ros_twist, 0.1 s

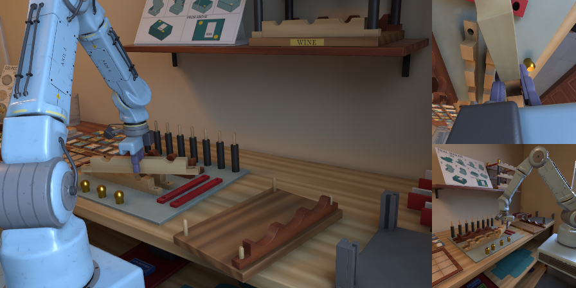R 460 198 99, 0 0 -100, -90 -44 0, 22. Camera -258 -655 492, 74 60 -30, 61 -79 -6

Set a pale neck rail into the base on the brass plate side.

twist: {linear: {x: 0.022, y: -0.218, z: 0.009}, angular: {x: 0.04, y: 0.00, z: 0.79}}
gripper: {position: 0.000}
